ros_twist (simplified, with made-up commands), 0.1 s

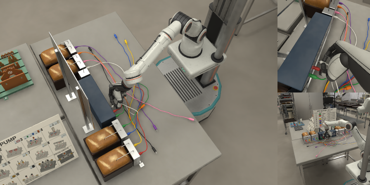R 772 196 48, 35 40 -85, -3 -90 -43, 0, tips 24 52 154, 27 78 157, 9 64 89, -15 61 79, -31 59 72. Base. Camera 1111 930 1583, -29 -42 -86, -86 51 4

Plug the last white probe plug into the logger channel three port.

twist: {linear: {x: 0.029, y: 0.001, z: -0.003}, angular: {x: -0.01, y: -0.04, z: 0.00}}
gripper: {position: 0.000}
thumb: {thumb_x: -0.008, thumb_y: -0.019, thumb_z: 0.010}
index: {index_x: -0.003, index_y: 0.010, index_z: 0.010}
middle: {middle_x: 0.000, middle_y: 0.000, middle_z: 0.000}
ring: {ring_x: 0.000, ring_y: 0.000, ring_z: 0.000}
little: {little_x: 0.000, little_y: 0.000, little_z: 0.000}
cmd_vel: {linear: {x: 0.000, y: 0.000}, angular: {z: 0.00}}
